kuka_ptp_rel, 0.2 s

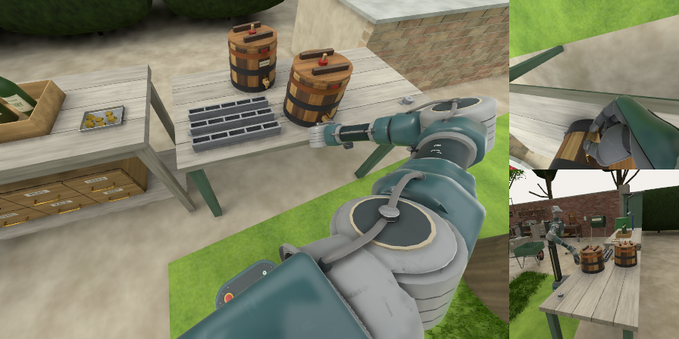R joints 57 80 -99 92 13 -57 -61, 447 -628 55, 51 -86 0, 0 0 -100, 6, tips 15 32 124, 15 62 125, 7 44 74, -10 40 66, -21 39 59. Torso joints 692. Base. Head -31 58. Camera 110 -42 630, 45 -27 -85, -52 -85 0

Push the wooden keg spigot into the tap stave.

PTP_REL {A1 -1.06, A2 3.48, A3 -0.16, A4 5.71, A5 -1.88, A6 -2.01, A7 1.94}
GRIP(34.8)
SET_thumb({thumb_x 0.0, thumb_y -10.9, thumb_z 0.1})
SET_index({index_x -0.4, index_y 18.1, index_z -1.7})
SET_base({forward 0.2, left -0.1, turn_left 0.07})
